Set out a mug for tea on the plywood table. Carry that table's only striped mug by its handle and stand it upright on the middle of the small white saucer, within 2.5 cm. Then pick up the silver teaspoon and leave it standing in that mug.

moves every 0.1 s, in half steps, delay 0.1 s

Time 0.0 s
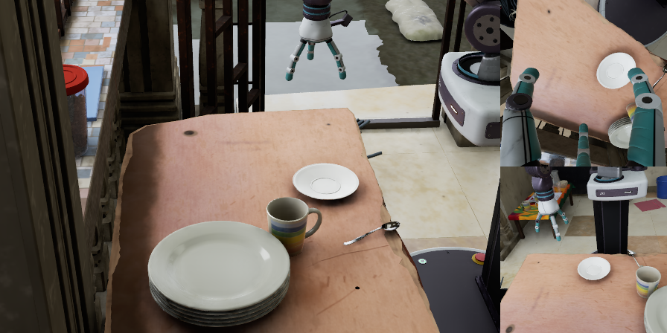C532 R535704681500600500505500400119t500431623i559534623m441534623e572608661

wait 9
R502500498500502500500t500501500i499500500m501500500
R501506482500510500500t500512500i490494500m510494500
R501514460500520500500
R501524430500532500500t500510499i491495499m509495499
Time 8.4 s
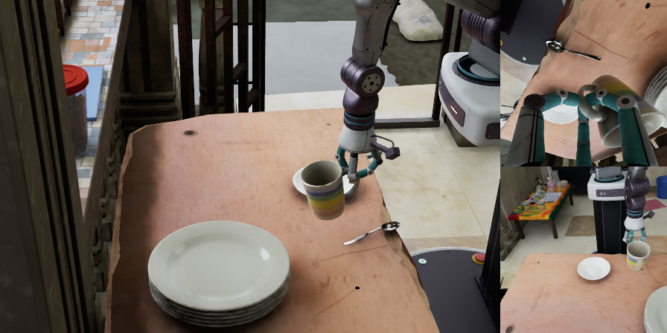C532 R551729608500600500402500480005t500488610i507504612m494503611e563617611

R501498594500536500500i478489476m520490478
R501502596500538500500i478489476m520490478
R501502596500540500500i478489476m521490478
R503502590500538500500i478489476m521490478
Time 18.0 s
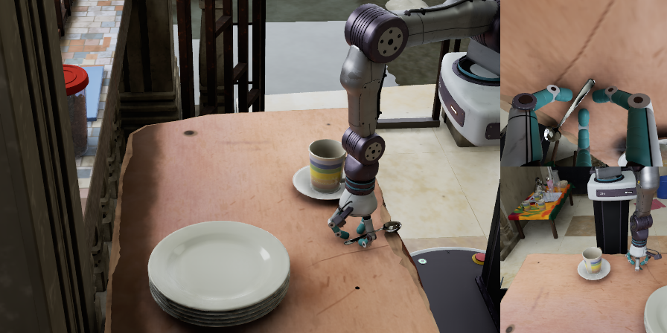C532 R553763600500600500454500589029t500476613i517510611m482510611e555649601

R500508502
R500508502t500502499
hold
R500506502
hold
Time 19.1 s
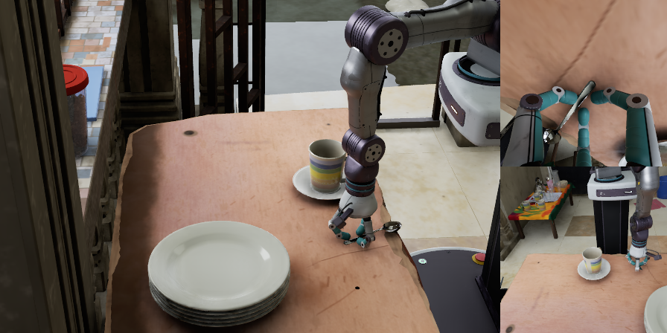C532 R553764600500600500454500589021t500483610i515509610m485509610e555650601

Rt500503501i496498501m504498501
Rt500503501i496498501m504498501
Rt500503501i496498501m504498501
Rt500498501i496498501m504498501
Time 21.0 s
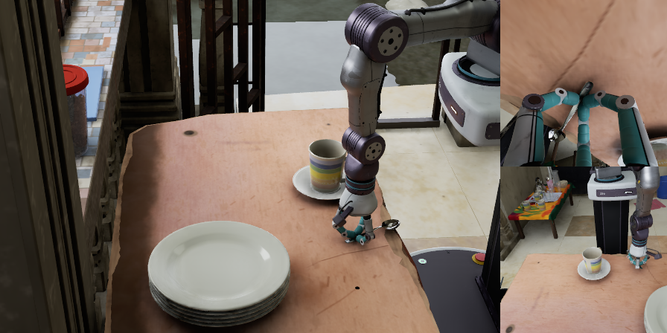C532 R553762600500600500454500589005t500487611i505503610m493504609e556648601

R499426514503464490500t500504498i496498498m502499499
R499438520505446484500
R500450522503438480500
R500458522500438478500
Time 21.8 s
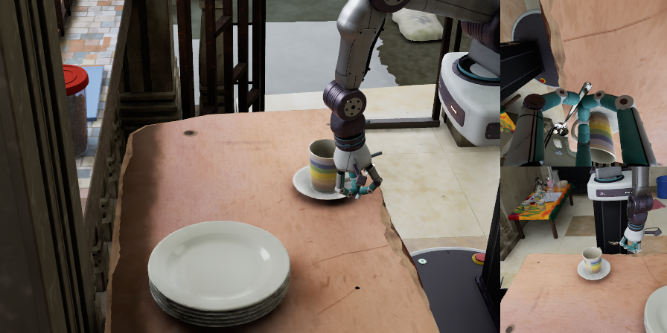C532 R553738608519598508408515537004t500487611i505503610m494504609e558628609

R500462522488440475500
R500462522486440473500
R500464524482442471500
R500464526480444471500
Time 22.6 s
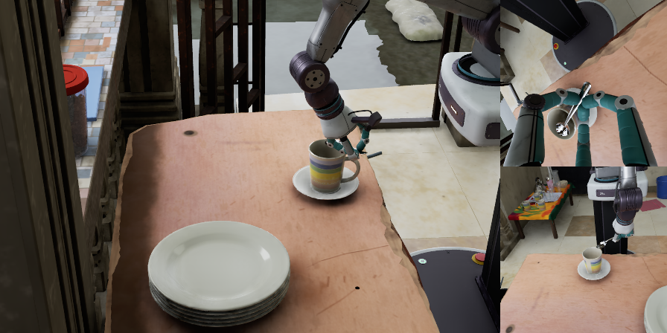C532 R553722620548587512427547450004t500487611i504503610m494504609e556624620

R501476544463458465500
R499476548459462463500
R500480552455468463500
R500482556451474465500
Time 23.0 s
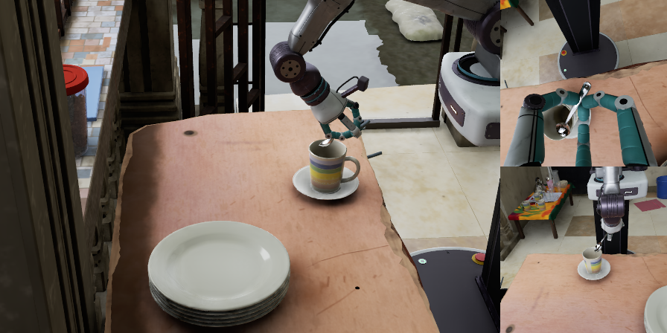C532 R553716629566575507461542418004t500487611i504503610m494504609e552629629

R500486560448478468500
R500488558448484470500
R501492546458490477500
R502494530469494484500
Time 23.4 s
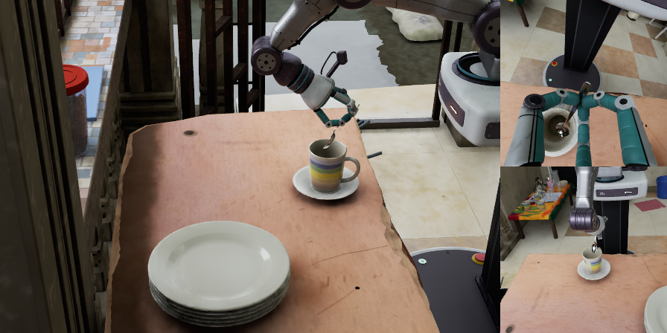C532 R553712642582557493482514403004t500487611i504503610m494504609e548640642

R503498514483496493500
R502500504
hold
hold
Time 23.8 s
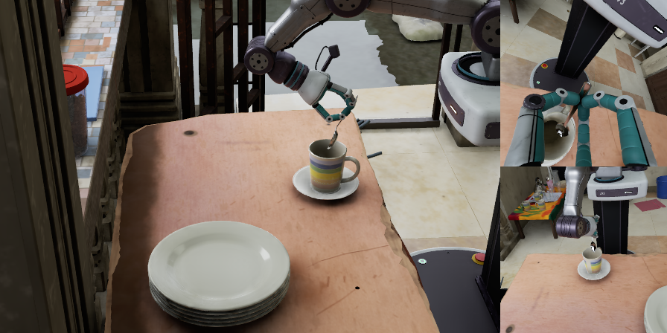C532 R553712646586550487485500401004t500487611i504503610m494504609e547646646

R500514502502500500500
R498530504504502502500
R496546504504504504500
R494554504506504506500
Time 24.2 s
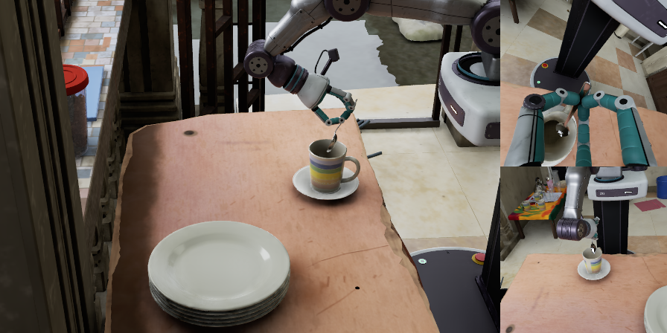C532 R553715646585550487484502401004t500487611i504503610m494504609e547648646

R492558505506504506500
R494556506504504506500
R496550506504504504500
R496542504504504504500
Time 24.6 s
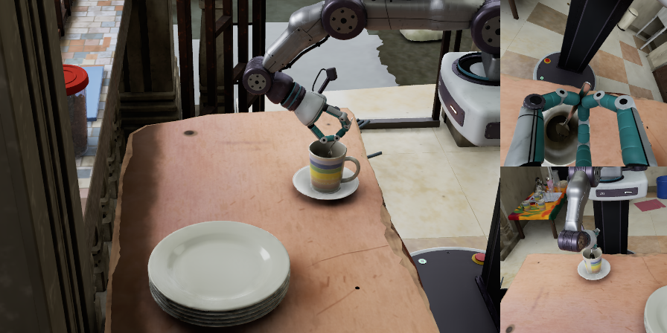C532 R551727647583554487481505402004t500487611i504503610m494504609e546659647

R496532502
R498524502502502504500
R500514502
hold
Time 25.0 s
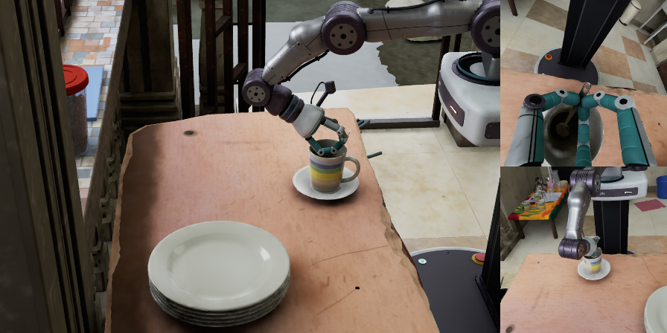C532 R550734647582555487480507402004t500487611i504503610m494504609e547666647

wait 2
Rt500503498i498499498
Rt500501499i502501500m498501500
Rt500498500i507504501m494503502
Rt500497500i509505502m493504502
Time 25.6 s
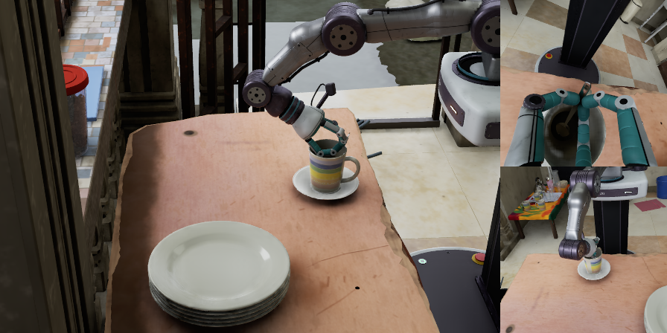C532 R550735647582556487479507403004t500487611i505503610m493504609e547667647

Ri508505501
Ri504503501
hold
hold
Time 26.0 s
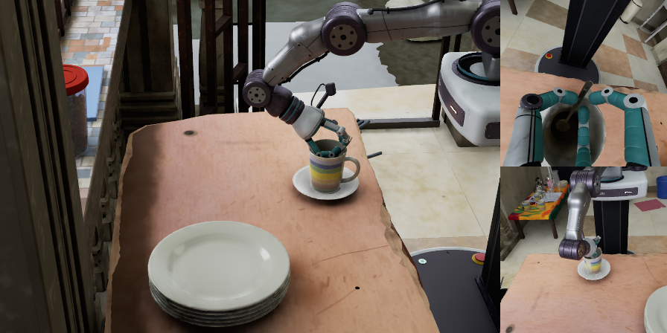C532 R550735647582556487479507403017t500484611i513508611m487507611e547667647

R498490502
R490474503
R484452503500500506500
R480430503501500512500
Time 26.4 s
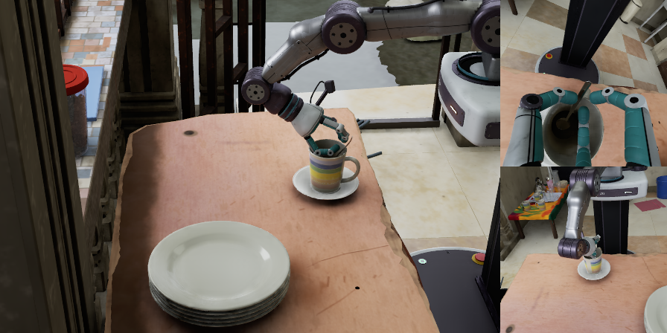C532 R549733648582556487479507403018t500484611i514508611m487508611e547665647

R478414504503500516500
R476408504503500520500
R480418505501500518500
R486438505501500514500
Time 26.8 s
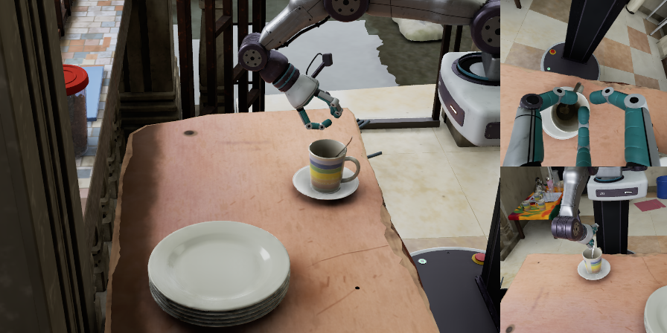C532 R544716648574566488478507403018t500484611i514508611m487508611e547645647

R492462503501500508500
R498482500
hold
R500500502500500500500
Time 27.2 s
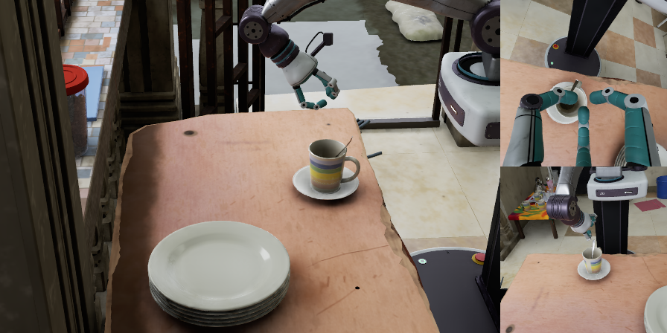C532 R542707649570571489478506403018t500484611i514508611m487508611e550636647

hold
R502500502
hold
hold
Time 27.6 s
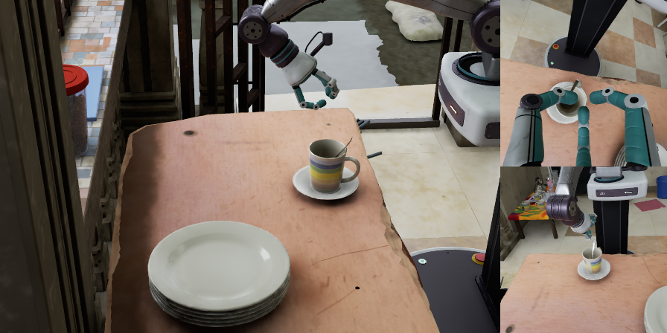C532 R542707649570571489478506403018t500484611i514508611m487508611e550636647

hold
hold
hold
hold
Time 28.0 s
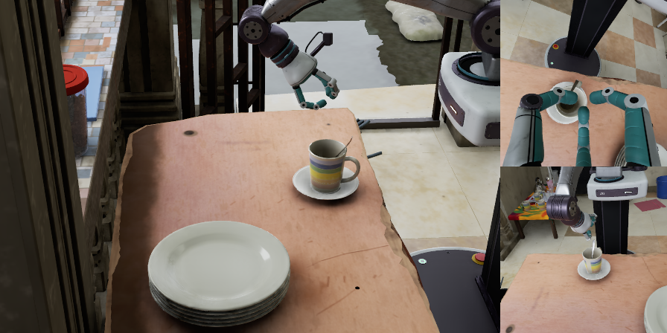C532 R542707649570571489478506403018t500484611i514508611m487508611e550636647

hold
hold
hold
hold
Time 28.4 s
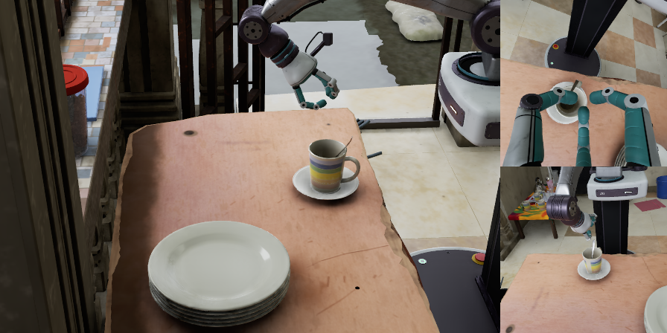C532 R542707649570571489478506403018t500484611i514508611m487508611e550636647

done
